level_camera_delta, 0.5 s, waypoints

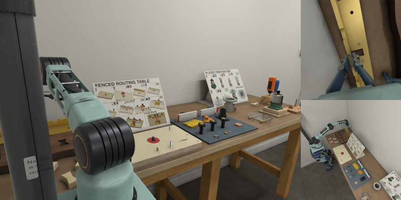R -581 426 988, -12 97 21, 48 24 -84, 11. Base. Camera 474, 1 28 96, 100 -2 0

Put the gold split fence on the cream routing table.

R500485500500500501489 B500501500
